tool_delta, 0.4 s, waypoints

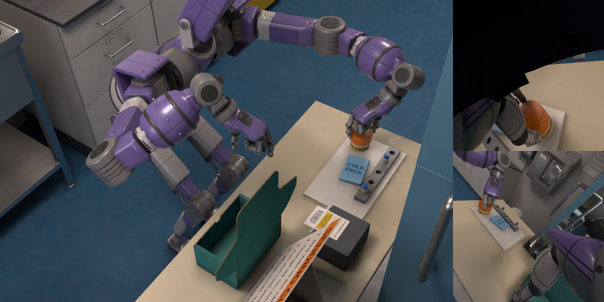R 8 1065 992, 0 100 0, 96 0 -29, 55, tips 15 -1 124, 15 94 126, 6 44 74, -10 40 66. L 333 1209 1181, 0 100 -1, 97 0 24, 37, tips 15 -11 124, 14 -82 125, 6 -45 63, -10 -43 56. Base. Camera 1275, -4 73 68, 100 6 0

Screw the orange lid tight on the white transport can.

R522514503495521507501t500500500i500500500m500500500r500500500 L500499482500501516485t502466492i504534492m500500500r500500500 B500500500
